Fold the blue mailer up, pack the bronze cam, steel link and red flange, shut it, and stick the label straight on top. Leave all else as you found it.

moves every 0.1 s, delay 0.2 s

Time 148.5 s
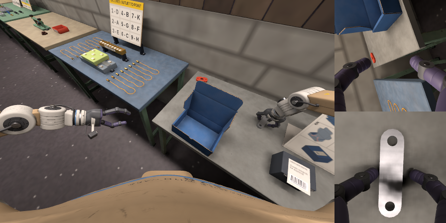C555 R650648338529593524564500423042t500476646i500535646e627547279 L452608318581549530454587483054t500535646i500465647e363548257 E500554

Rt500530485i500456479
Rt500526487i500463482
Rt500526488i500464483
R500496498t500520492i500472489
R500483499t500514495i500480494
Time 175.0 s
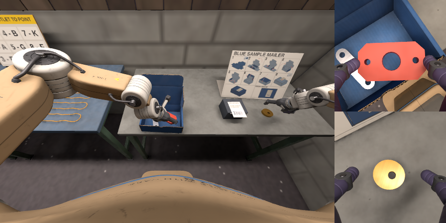C555 R664633353534582546580500440086t500448646i500551647e629543275 L500623330528587542584500445085t500553646i500451646e431540305 E500554

R501531503 L499506533
R500534504 L499509533500499500500
R499527501 L498511522
R499514498 L499517512
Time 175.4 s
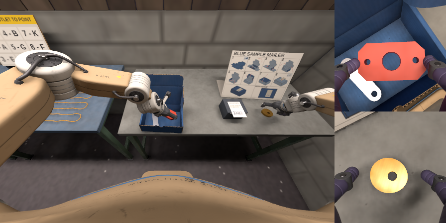C555 R664642354534582546580500440086t500448646i500551647e626549278 L500626339527587542584500446085t500553646i500451646e431541305 E500554

R498503497 L499524507
L499531505
R499499498 L499536503
L499531500
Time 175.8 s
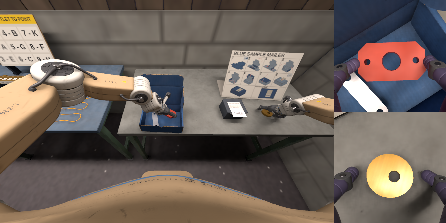C555 R665648355535582546580500440086t500448646i500551646e621556281 L500635345527587542584500446085t500553646i500451646e433546305 E500554

L499521499t500470497i500544490
L499510498t500488500i500518499
L499503498t500501500i500499500
Ri500501501 Lt500503500i500497500
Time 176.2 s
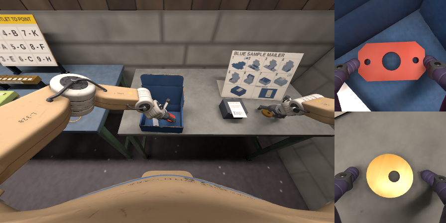C555 R665648354535582546580500440086t500448646i500551646e621556281 L500647346527587542584500446085t500553646i500451646e436555303 E500554

Lt500504500i500495500
Lt500503500i500494501
Lt500501500i500494501
Lt500499500i500493501
Lt500498500
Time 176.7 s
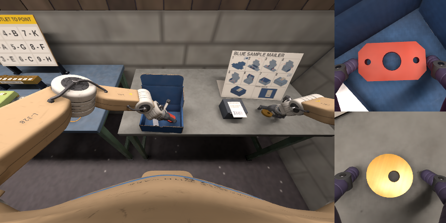C555 R665648355535582546580500440085t500448646i500551647e621556281 L501647346527586543584500446093t500558646i500449646e437556303 E500554

Ri500502500 Li500494500
hold
Li500495499
hold
Li500495499
hold
Li500497500
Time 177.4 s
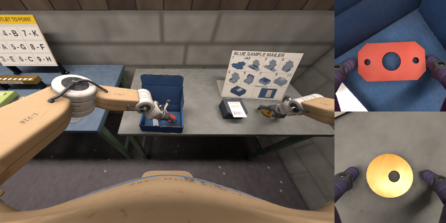C555 R665648355535582546580500440086t500448646i500551647e621556282 L501647346527586543584501446096t500556646i500444647e437556303 E500554

Ri500502500 Li500498500
Rt500505500i500496500 L498498499
Ri500495500 L498484499i500499500
Ri500495500 L498467498t500497501i500505501
Rt500503500i500494500 L499458496t500492501i500514501
R498497498 L499458493t500487501i500522501
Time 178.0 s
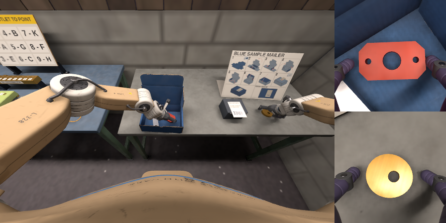C555 R665648355535582546580500439082t500451646i500550646e621556281 L500645346527586542584500446098t500556646i500442646e436554303 E500554

R498484498t500502500i500494501 L499467489t500503500i500498500
R498468498t500497500i500494501 L498477486t500507499
R497465497i500495500 L497483478
R495470496i500495500 L496486470i500495499
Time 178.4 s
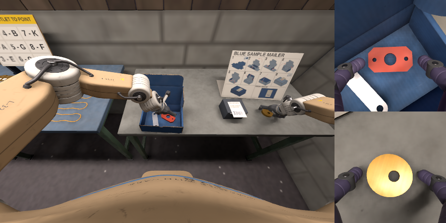C555 R665646354535582546580500440075t500454646i500545646e622554280 L500629343527586542584500446074t500547647i500457648e432544305 E500554

R491477495500499500500i500495500 L492485466
R486483493499498500500i500495500 L487482467499500501500
R473483487499495500500i500495500 L480478471498500501500
R458481480499493501500i500495500 L475477477498500501500
